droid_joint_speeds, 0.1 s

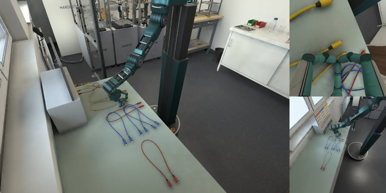R joints -25 46 35 -25 -107 -106, 447 162 7, -58 2 -81, -38 88 30, 7, tips 0 -12 137, 10 6 136, -10 6 137. Torso joints 728. Base. Camera 748 990 792, -38 -66 -64, -88 48 2

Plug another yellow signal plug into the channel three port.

[0.01, 0.02, 0.07, -0.02, -0.09, -0.06, 1.00, 0.000, 0.000, 0.000, 0.000, 0.000, 0.000, 0.000, 0.000, 0.000, 0.001, 0.000, 0.000, 0.00]
